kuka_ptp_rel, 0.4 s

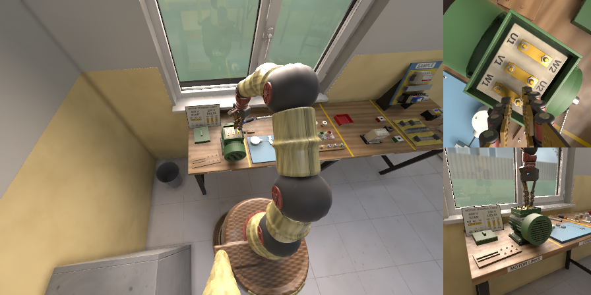R joints -1 18 29 84 0 48 56, 631 10 210, -1 0 -100, 83 56 -1, 14. Torso joints 254. Camera 46 184 950, 51 -6 -86, -11 -99 0

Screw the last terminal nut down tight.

PTP_REL {A1 -0.02, A2 0.00, A3 0.07, A4 -0.09, A5 -0.03, A6 -0.20, A7 -50.08}
